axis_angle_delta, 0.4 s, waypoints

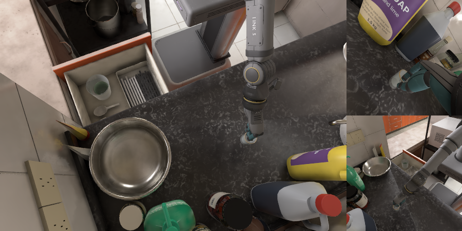R 164 611 251, 3 10 -99, 31 95 10, 0, tips 13 33 105, 14 47 106, 5 37 62. Camera 472 628 950, -15 -22 -96, -91 42 5

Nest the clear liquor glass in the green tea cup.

position: 0.0 0.0 2.0; rotation: -0.70 0.70 0.15 0.4; thumb: 0.1 0.8 -0.3; index: 0.1 -0.7 -0.4; middle: 0.0 0.0 -0.3
